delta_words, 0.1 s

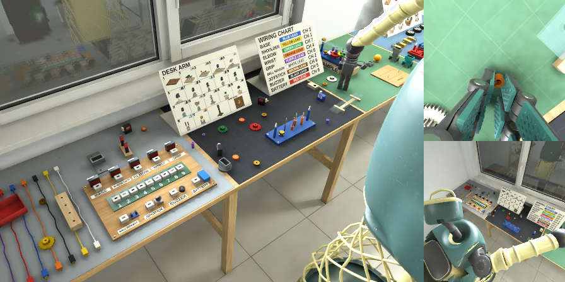R 698 998 1570, 0 100 0, -44 0 -90, 12. Base. Camera 1017, 0 66 75, 100 0 0

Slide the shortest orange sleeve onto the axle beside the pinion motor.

R up 25 away 1 tipaway 0 close 8 B500500500
